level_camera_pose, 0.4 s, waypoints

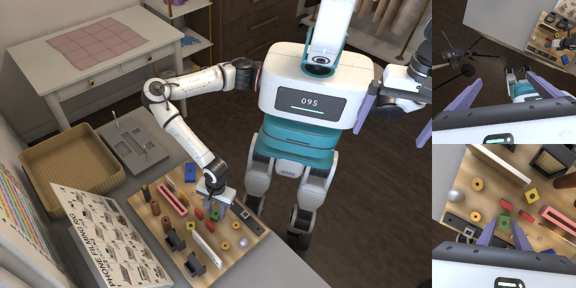R -9 1002 556, 0 100 0, -89 0 45, 43. L 398 516 490, 0 100 0, -95 0 32, 128. Base. Camera 1052, -1 75 67, 100 1 0
R498750389500600500411500545043 L600629372500600500405500532128 B500500500

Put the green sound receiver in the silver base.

R498752389500600500411500545043 L599629372
